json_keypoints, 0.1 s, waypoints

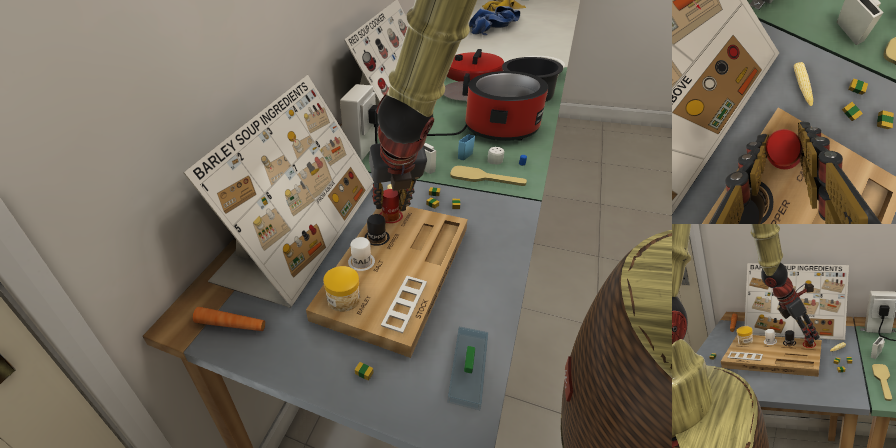R 540 -291 74, 21 -42 -88, -89 -45 0, 34. Camera 343 437 618, 32 -72 -62, -94 -34 -9
{"arm": {"points": [515.0, -240.6, 180.3, 563.8, -279.2, 74.2, 515.7, -303.2, 74.5]}}

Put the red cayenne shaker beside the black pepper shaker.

{"arm": {"points": [513.9, -241.1, 175.1, 559.3, -280.4, 68.7, 518.6, -301.4, 68.9]}}
